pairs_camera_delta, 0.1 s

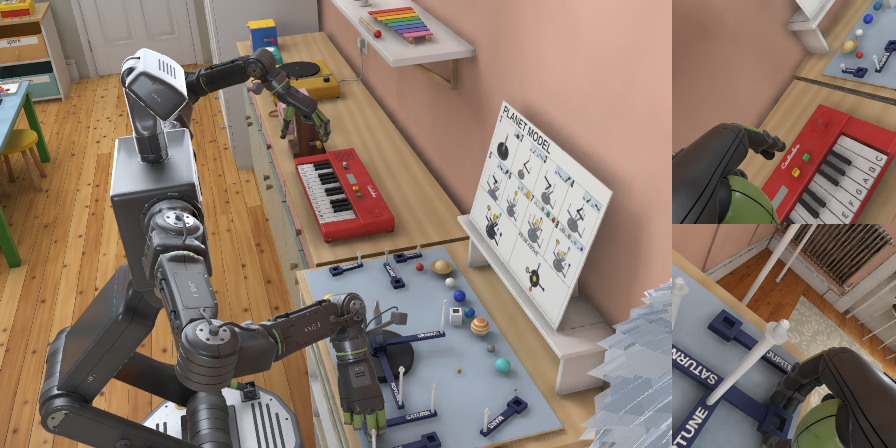R 65 376 1249, 5 84 55, 24 52 -82, 25, tips 15 26 125, 24 66 126, 7 65 125, -10 40 66, -21 39 60. L -87 -239 1805, 5 84 55, -98 -7 20, 96, tips 15 12 123, 24 -105 124, 6 -106 125, -10 -40 66, -22 -39 60. Base. Camera 1802, -5 -84 -54

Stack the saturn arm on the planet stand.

R: position x=+0 y=+0 z=+0 rotation rx=-0.1 ry=+0.0 rz=+0.0 grip=-17 thumb thumb_x=+3 thumb_y=+29 thumb_z=-10 index index_x=-2 index_y=-12 index_z=-4 middle middle_x=-1 middle_y=-13 middle_z=-5 ring ring_x=+0 ring_y=+0 ring_z=-3 little little_x=+1 little_y=+0 little_z=-3 | L: position x=+0 y=+0 z=+0 thumb thumb_x=+0 thumb_y=+0 thumb_z=+0 index index_x=-1 index_y=+0 index_z=+0 middle middle_x=+0 middle_y=+0 middle_z=+0 ring ring_x=+0 ring_y=+0 ring_z=+1 little little_x=+0 little_y=+0 little_z=+0
